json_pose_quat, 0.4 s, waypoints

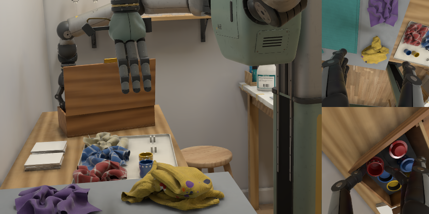R 592 -564 85, 1 0 -100, -90 44 -1, 44, tips 0 -32 145, 23 94 136, 0 30 147, -23 99 132. L 495 380 331, -1 0 -100, 0 -100 0, 126, tips 0 76 145, 23 -74 147, 0 -74 147, -23 -74 147. Base. Camera 666 1471 511, -21 -95 -22, -97 22 -5
{"right": {"position": [0.592, -0.564, 0.085], "rotation": [0.003, -0.529, 0.849, -0.003], "gripper": 0.044, "thumb": [0.000, -0.032, 0.145], "index": [0.023, 0.094, 0.136], "middle": [0.000, 0.030, 0.147], "ring": [-0.023, 0.099, 0.132]}, "left": {"position": [0.495, 0.380, 0.331], "rotation": [0.001, -1.000, 0.000, 0.006], "gripper": 0.126, "thumb": [0.000, 0.076, 0.145], "index": [0.023, -0.074, 0.147], "middle": [0.000, -0.074, 0.147], "ring": [-0.023, -0.074, 0.147]}, "base": [0.000, 0.000, 0.000]}

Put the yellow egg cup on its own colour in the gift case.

{"right": {"position": [0.591, -0.564, 0.094], "gripper": 0.045, "index": [0.023, 0.099, 0.132], "ring": [-0.023, 0.103, 0.129]}, "left": {"rotation": [0.000, -1.000, 0.000, 0.005]}}
